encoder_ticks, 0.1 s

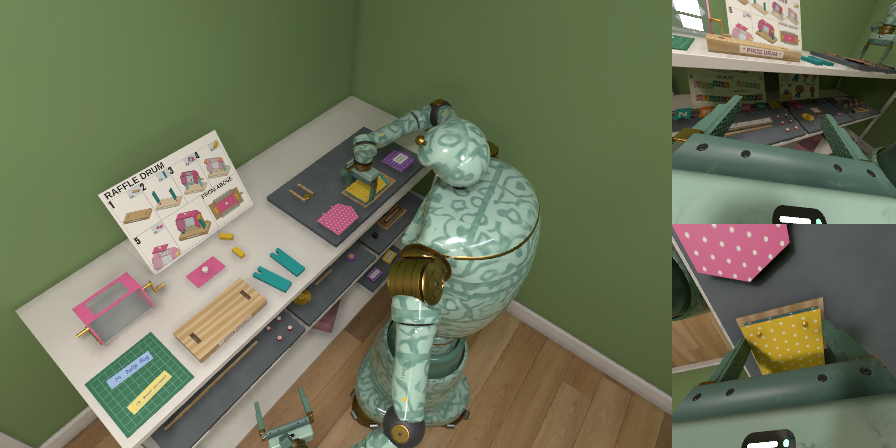R joints 85 56 -94 114 -131 95 -47, 434 -251 49, 0 1 -100, 98 -20 0, 99. L joints -25 43 22 61 -58 98 -156, 282 505 -25, 77 -64 -7, -64 -77 -4, 110. Torso joints 304. Base. Camera 10 786 1132, 29 -59 -75, -87 -49 4
3019,2681,980,3346,555,3127,1512,99,1762,2533,2298,2743,1392,3168,270,110,304,0,0,2048

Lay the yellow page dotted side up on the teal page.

3022,2679,977,3347,551,3133,1513,91,1763,2533,2297,2743,1392,3169,270,110,304,0,0,2048
